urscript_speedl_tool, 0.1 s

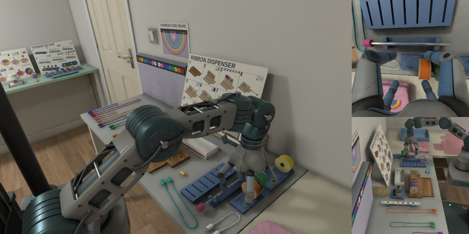R 161 543 521, -9 99 -6, 99 8 -15, 97, tips 0 -58 157, 58 0 158, 0 58 157, -58 0 157. Base. Camera 605, -4 46 89, 100 9 0

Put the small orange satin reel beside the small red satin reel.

speedl(in_tool([0.006, -0.001, 0.001, 0.00, 0.00, 0.00]), a=5)
rq_move(99)
set_thumb([0.000, 0.000, 0.000])
set_index([0.000, 0.000, 0.000])
set_middle([0.000, 0.000, 0.000])
set_ring([0.000, 0.000, 0.000])
set_base([0.000, 0.000, 0.00])
